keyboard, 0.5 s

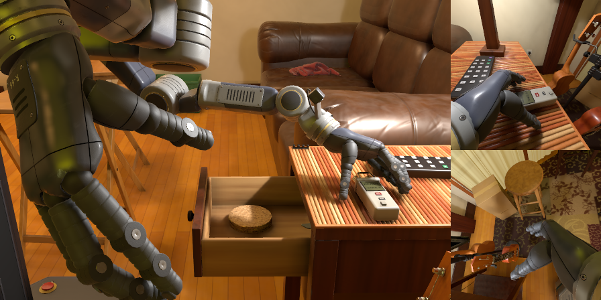R -33 150 272, 71 66 24, -19 51 -84, 96, tips 15 -12 123, 21 106 124, 4 106 125, -13 107 122, -28 104 102. L 274 381 737, 11 72 -68, -99 13 -3, 96, tips 15 12 123, 21 -106 124, 4 -106 125, -13 -107 122, -28 -104 102. Camera 539, 0 37 93, 100 1 0

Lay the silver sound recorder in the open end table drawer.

L> x54 thumb 5 -37 1 index 1 24 4 middle 0 29 1
